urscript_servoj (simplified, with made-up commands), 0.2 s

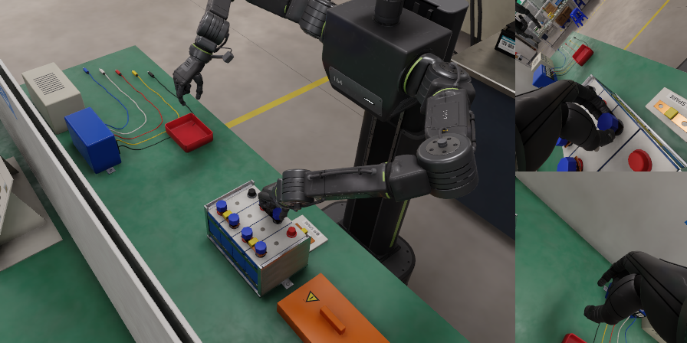R joints 119 77 -116 129 -114 65 -123, 465 -286 269, 0 0 -100, 100 1 0, 21, tips 13 16 105, 13 62 105, 5 36 62, -8 34 56, -18 33 50. L joints 102 42 -122 102 130 -42 -63, 461 103 155, 0 3 -100, 14 99 3, 20, tips 12 -23 104, 20 -55 105, 5 -56 105, -8 -34 49, -18 -34 44. Torso joints 710. Base. Camera 959 684 1055, -42 -57 -71, -80 60 0
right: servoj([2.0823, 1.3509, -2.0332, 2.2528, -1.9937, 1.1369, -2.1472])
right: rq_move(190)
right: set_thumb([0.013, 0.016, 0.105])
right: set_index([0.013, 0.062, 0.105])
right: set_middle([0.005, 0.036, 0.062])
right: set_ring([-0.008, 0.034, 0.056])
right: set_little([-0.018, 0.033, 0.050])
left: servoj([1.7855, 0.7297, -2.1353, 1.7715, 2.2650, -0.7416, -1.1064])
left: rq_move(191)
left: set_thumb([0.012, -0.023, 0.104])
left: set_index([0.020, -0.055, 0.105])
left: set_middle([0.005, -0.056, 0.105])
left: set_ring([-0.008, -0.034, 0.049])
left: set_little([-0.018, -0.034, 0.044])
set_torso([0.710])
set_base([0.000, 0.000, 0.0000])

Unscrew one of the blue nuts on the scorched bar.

right: servoj([2.0807, 1.3466, -2.0338, 2.2483, -1.9936, 1.1355, -2.1470])
right: set_thumb([0.012, 0.016, 0.105])
right: set_index([0.013, 0.062, 0.106])
right: set_ring([-0.009, 0.034, 0.056])
left: servoj([1.9994, 0.7035, -2.4193, 1.9762, 1.8833, -0.3133, -0.2771])
left: rq_move(238)
left: set_thumb([0.014, -0.037, 0.100])
left: set_index([0.019, -0.048, 0.103])
left: set_middle([0.005, -0.049, 0.102])
left: set_ring([-0.008, -0.035, 0.047])
set_base([0.000, 0.000, 0.0004])
